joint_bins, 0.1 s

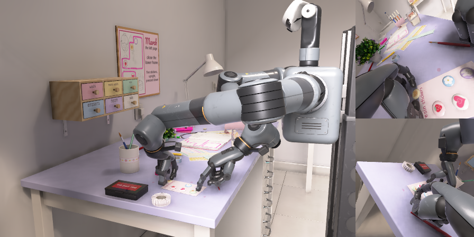R joints 99 -8 -97 101 46 -86 123, 310 289 4, 10 3 -99, 96 27 10, 0, tips 35 77 95, 29 110 121, 6 40 65, -13 38 59. L joints 45 86 -55 110 123 -59 -68, 485 273 -1, 0 0 -100, -2 100 0, 15, tips 17 -24 107, 26 -68 108, 6 -44 75, -13 -40 67. Torso joints 496. Base. Camera 155 1147 376, 31 -94 -17, -95 -31 -2

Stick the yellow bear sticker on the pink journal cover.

128 128 128 128 128 128 128 0 128 128 128 128 128 128 128 128 128 128 128 128 129 129 129 129 129 127 129 43 128 128 128 128 128 128 128 128 128 128 128 128 128 128 128 128
